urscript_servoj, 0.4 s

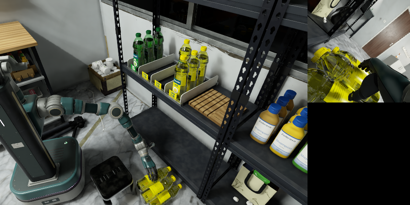R joints 5 74 -121 54 -68 43 -39, -222 -664 129, -47 4 -88, -85 -28 44, 83, tips 15 -1 125, 21 97 126, 4 99 125, -13 97 122, -27 97 106. Torso joints 139. Base. Camera -889 -469 1360, 74 -22 -64, -27 -96 1
servoj([0.0849, 1.2961, -2.1115, 0.9405, -1.1938, 0.7445, -0.6751])
rq_move(33)
set_thumb([0.015, -0.001, 0.125])
set_index([0.021, 0.097, 0.126])
set_middle([0.004, 0.099, 0.125])
set_ring([-0.013, 0.097, 0.122])
set_little([-0.027, 0.097, 0.106])
set_torso([0.139])
set_base([0.000, 0.000, 0.0000])

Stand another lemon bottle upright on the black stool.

servoj([0.0251, 1.2315, -2.0935, 0.8540, -1.1237, 0.7356, -0.7179])
rq_move(55)
set_thumb([0.015, 0.002, 0.124])
set_index([0.021, 0.092, 0.125])
set_middle([0.004, 0.090, 0.125])
set_ring([-0.013, 0.090, 0.122])
set_little([-0.027, 0.090, 0.109])
set_base([0.000, 0.000, -0.0005])
